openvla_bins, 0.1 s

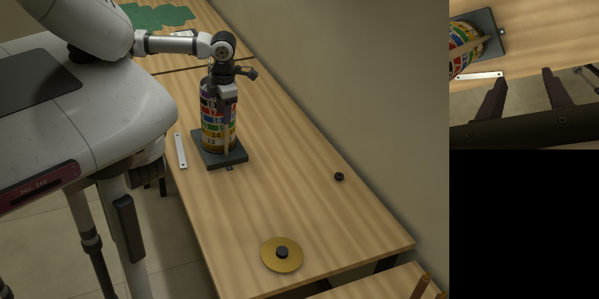R -3 -105 1259, 0 76 65, 33 62 -71, 50. Base. Camera 1034, 0 -76 -65

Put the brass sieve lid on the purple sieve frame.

136 145 124 128 128 128 116 128 128 128
